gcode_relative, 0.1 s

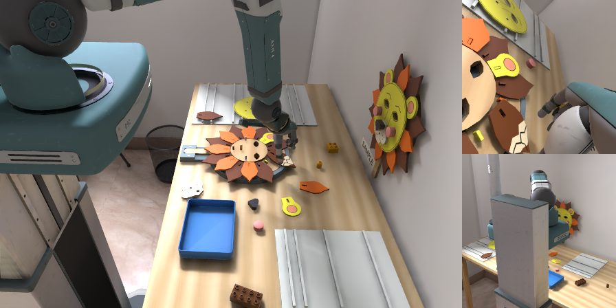R 463 382 60, 16 -11 -98, 53 85 -1, 46, tips 15 5 124, 15 89 126, 6 43 74. Base. Camera 318 -428 695, -3 78 -62, 100 4 0

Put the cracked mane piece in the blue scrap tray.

G91 G1 X-4.4 Y2.7 Z0.0 A0.4 B1.5 C-1.6 S47.0
